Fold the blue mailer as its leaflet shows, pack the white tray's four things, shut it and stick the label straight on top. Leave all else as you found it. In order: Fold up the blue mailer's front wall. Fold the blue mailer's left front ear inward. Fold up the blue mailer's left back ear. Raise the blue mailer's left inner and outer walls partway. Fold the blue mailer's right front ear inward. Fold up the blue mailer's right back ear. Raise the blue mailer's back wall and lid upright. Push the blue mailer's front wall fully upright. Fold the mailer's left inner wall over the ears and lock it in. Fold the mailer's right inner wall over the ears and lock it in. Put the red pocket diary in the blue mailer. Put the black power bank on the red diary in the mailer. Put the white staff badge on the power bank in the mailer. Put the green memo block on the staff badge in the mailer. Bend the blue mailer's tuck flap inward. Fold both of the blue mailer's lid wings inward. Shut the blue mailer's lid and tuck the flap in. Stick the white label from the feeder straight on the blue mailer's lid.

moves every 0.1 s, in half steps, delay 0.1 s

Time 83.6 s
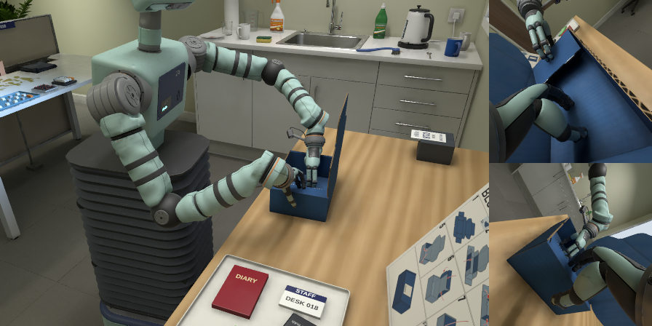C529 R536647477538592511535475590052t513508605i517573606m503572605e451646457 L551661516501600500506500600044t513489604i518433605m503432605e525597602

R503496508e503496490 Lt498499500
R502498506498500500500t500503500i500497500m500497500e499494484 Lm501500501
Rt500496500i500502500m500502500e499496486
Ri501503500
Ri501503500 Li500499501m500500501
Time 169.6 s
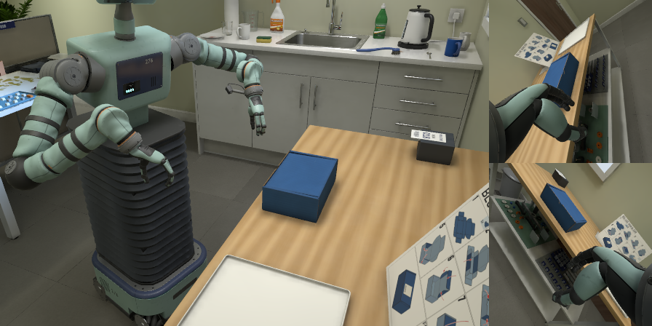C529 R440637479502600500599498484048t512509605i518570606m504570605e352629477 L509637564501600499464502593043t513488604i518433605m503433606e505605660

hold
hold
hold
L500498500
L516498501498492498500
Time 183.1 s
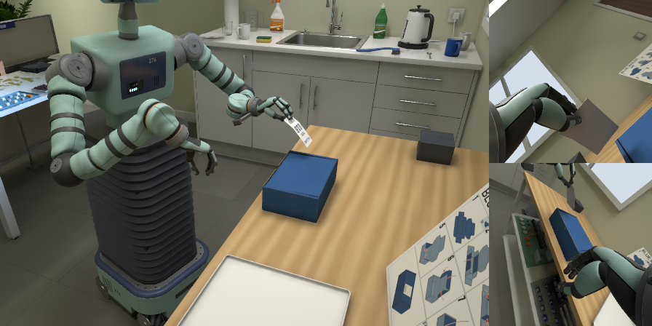C529 R471632484504600501598495517016t513525605i518554606m504554606e383626476 L532617541575547453460588525000t513468604i518457605m504460604e498631643

R534492506500488498500 L416494442500508500500e479530432
R534492506500490498500 L416494442500508500500e475526430
R536490507500490498500 L416494442500508500500e471524428
R536492507498488498500 L418494442500506500500e469520428
R536492507500488498500 L418494442500506500500e467516427
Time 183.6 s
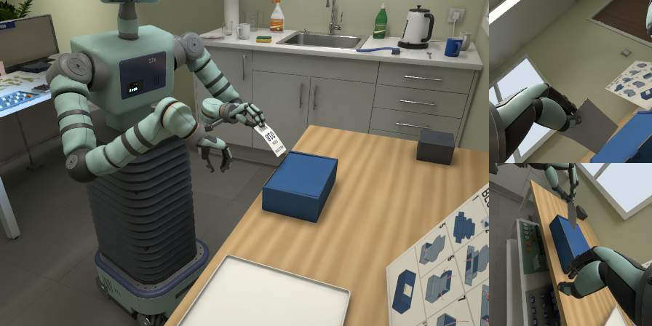C529 R483631486505600502596494529016t513525605i518554606m504554606e395623477 L507617523571547448462588528000t513468604i518457605m504460604e489641620

R534490506500488498500 L418494442500508500500e463510429
R534492506500488498500 L418496442500508500500e461508431
R534492506498490498500 L422494446498508500500e463504435
R520494505498494498500 L452496468e477500462
L485496491500502500500
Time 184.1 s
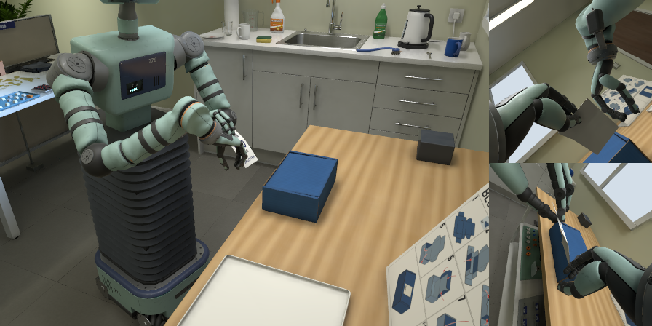C529 R491629487506600503592493538016t513525605i518554606m504554606e404620479 L487616508569547444464588529000t513468604i518457605m504460604e479643603

L498496502
hold
R500496502
hold
L502498502
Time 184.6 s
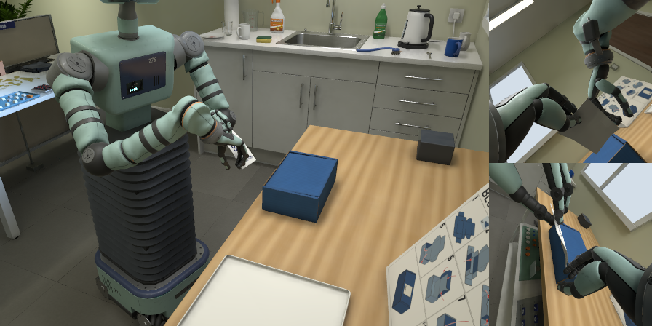C529 R492629487506600503592493538016t513525605i518554606m504554606e404620479 L487616508568547444464588530000t513468604i518457605m504460604e479643603

hold
hold
Lt500493497m500502499
hold
hold
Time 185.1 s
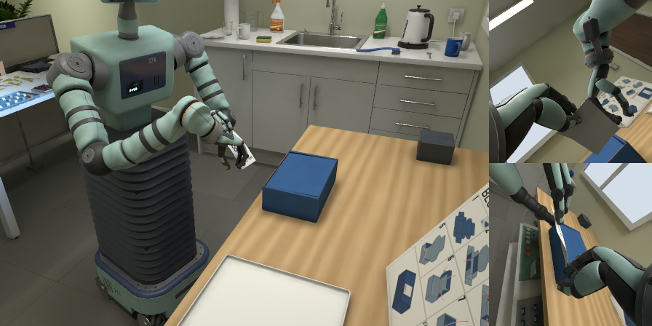C529 R492629487506600502592493538016t513525605i518554606m504554606e404620479 L487616508568547444464588530000t513468604i518457605m504460604e479643603

B503499503
B513495513
B527491526
B540487538
B549484546
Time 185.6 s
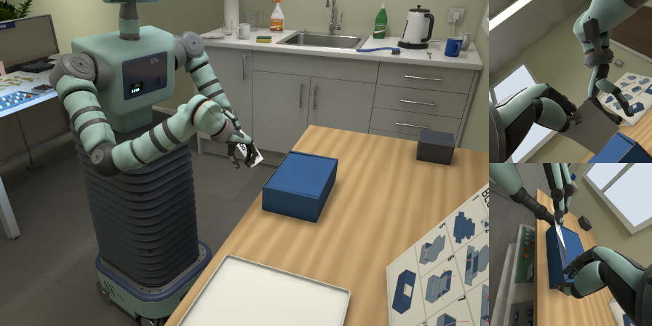C529 R501628486507600502590493543016t513525605i518554606m504554606e412620475 L495615507571546448463589527000t513468604i518457605m504460605e482643601

B553483550
B552484549
B547486545
B539488537
B526491526
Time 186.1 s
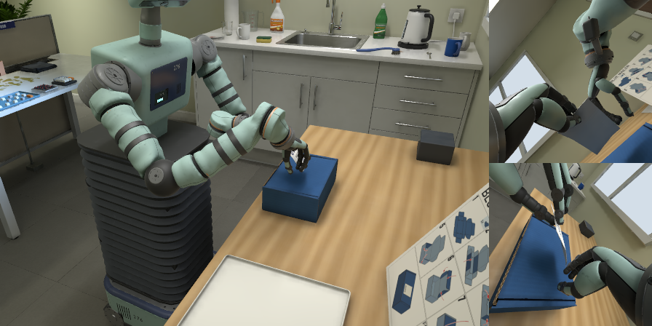C529 R539630483505600504580493560016t513525605i518554606m504554606e455620454 L530616502580547463457588520000t513468604i518457605m504460605e498643593

B512496512
hold
hold
hold
hold
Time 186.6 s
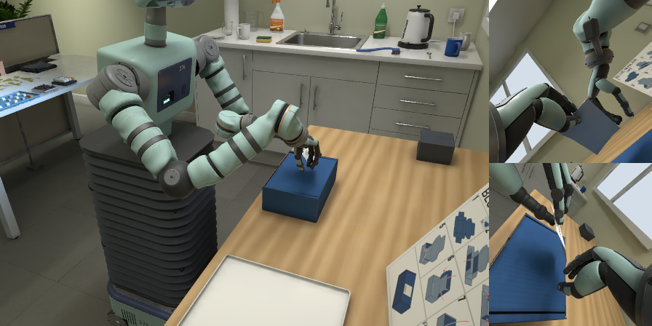C529 R541628484506600504579493561016t513525605i518554606m504554606e459620453 L532615504581546464458589519000t513468604i518457605m504460605e499643592

hold
hold
hold
hold
Lt499494498
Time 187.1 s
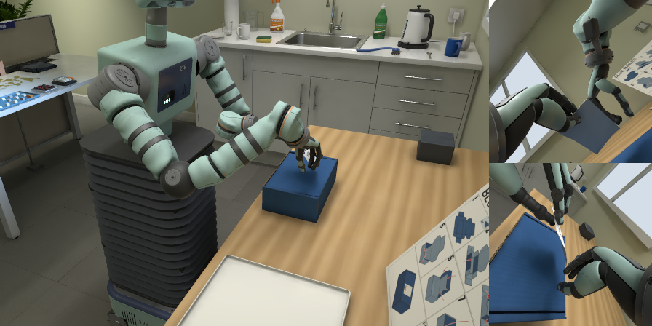C529 R542629483505600504579493561016t513525605i518554606m504554606e460620453 L533616503581547464457588519000t513468604i518457605m504460605e499643592

hold
L506514500500504500500
L510534499500510500500
L510542499500512500500
L508540499500510500500
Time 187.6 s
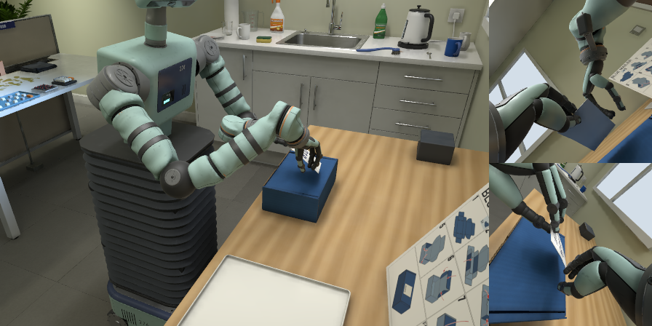C529 R542629483505600504579493561016t513525605i518554606m504554606e460620453 L534621502579547460458588521000t513468604i518457605m504460605e500643595

L502536502500506500500
L494530506e501500514
L489526507
L487524507
L487524507
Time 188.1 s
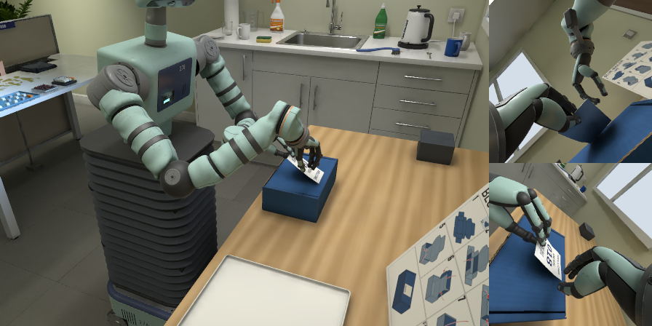C529 R542629483505600504579493561016t513525605i518554606m504554606e459620453 L533632503577547457459588523000t513468604i518458605m504460605e500644601

L492522505
L494524506
L492522505
L494514504
hold
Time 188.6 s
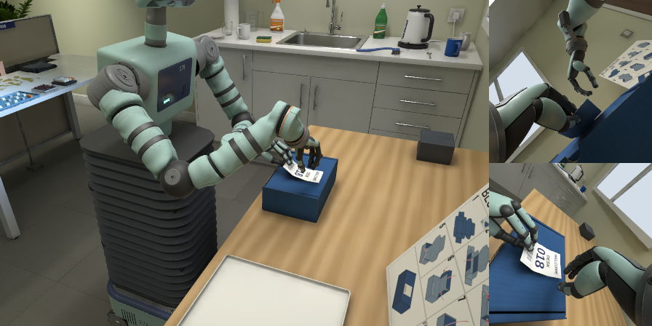C529 R542629483505600504579493561016t513525605i518554606m504554606e460620453 L531638504578547458459588523000t513468604i518458605m504460605e497645602

hold
hold
hold
L500480498500504500500
L502464496500508500500e526486500
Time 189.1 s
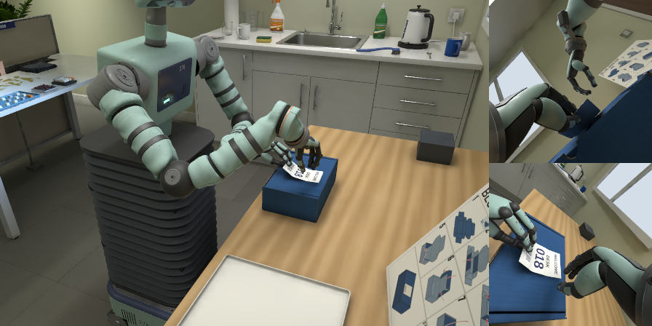C529 R542629483505600504579493561016t513525605i518554606m504554606e460620453 L531638504577547457459588523000t513468604i518458605m504460605e497645602

L504460496500508500500e530482500
L506460494500508500500
L511458491500506500500
L513462489
L504486496
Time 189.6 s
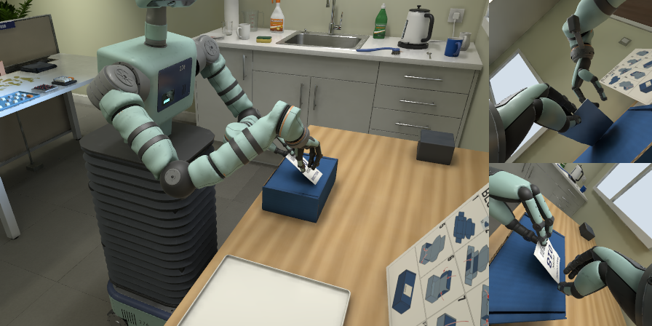C529 R542629483505600504579493561016t513525605i518554606m504554606e460620453 L534627502574547452460588526000t513468604i518458605m504460605e503642602

L494514506
L489526509
L487526509
L489526507
L492526505e497502508
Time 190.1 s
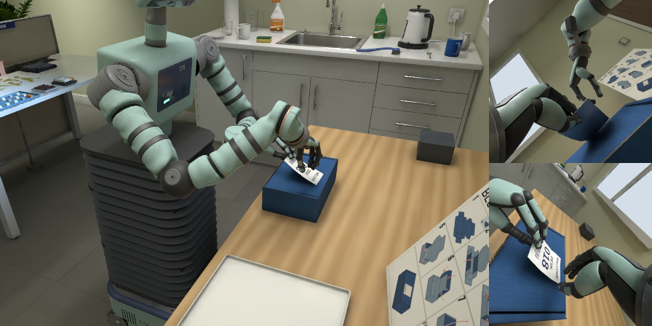C529 R542629484505600504579493561016t513525605i518554606m504554606e460620453 L532633503574547452460588526000t513468604i518458605m504460605e501643603

L492526505
L492522505
L494512504
hold
hold
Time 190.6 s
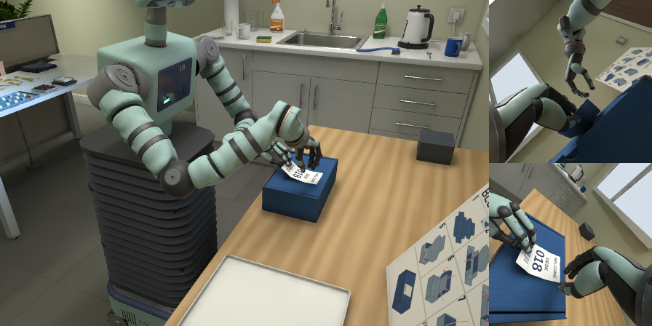C529 R542629483505600504579493561016t513525605i518554606m504554606e460620453 L531638503574547452461588526000t513468604i518458605m504460605e500644605

hold
hold
hold
hold
hold
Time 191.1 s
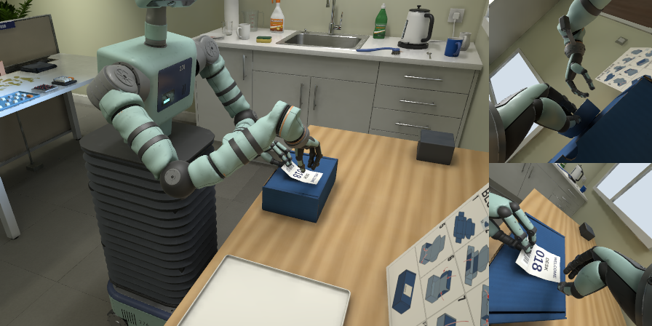C529 R542629483505600504579493561016t513525605i518554606m504554606e460620453 L531638503574547452460588526000t513468604i518458605m504460605e500644605

R501516536
R503534568500498500500
R503540568
R502540552
R500536530
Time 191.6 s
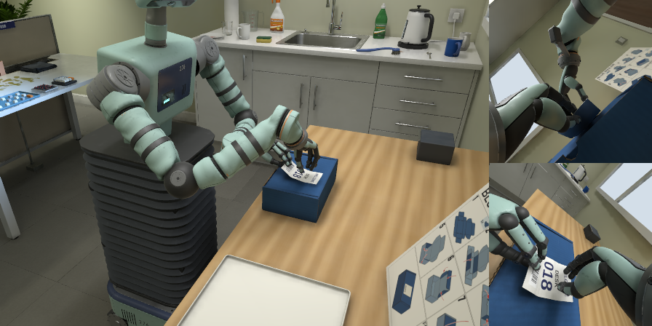C529 R543637496505600504578493562016t513525605i518554606m504554606e460624459 L531638504574547452460588526000t513468604i518458605m504460605e500644604

R499530510 L498496500
R498516500
Rt499499500
hold
Rt498498500
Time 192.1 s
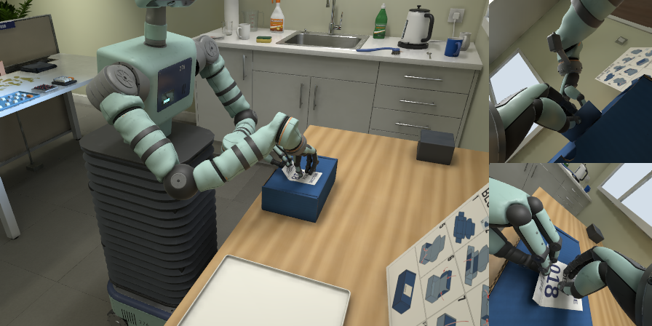C529 R543642498505600504578493562016t514526604i518554606m504554606e460627461 L531638503574547452460588526000t512469604i518458605m504459605e500644604

Lt501494498i500502499m500501500
Lt500498500i500501500
Rt498498501 L498492502t500501500i500499500m500499500
L498492502t500501500i500499500
L500492500t500501500i500497500m500497500
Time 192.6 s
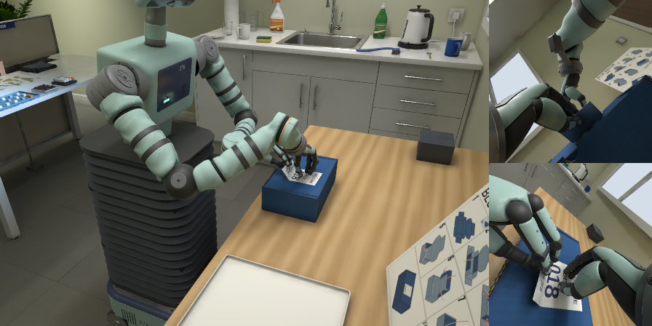C529 R543642498505600504578493562016t513525604i518554606m504554606e460627461 L531638503574547452460588526000t512471605i518458605m503459605e500644604

L500492500t500501499i500496500m500497500
Rt498497501 Lt500505499i500492500m500492500
L500494502t500511499i500487500m500487500
L502492500t501516499i500484500m500484500
Rt497497501 Lt500515499m500487500
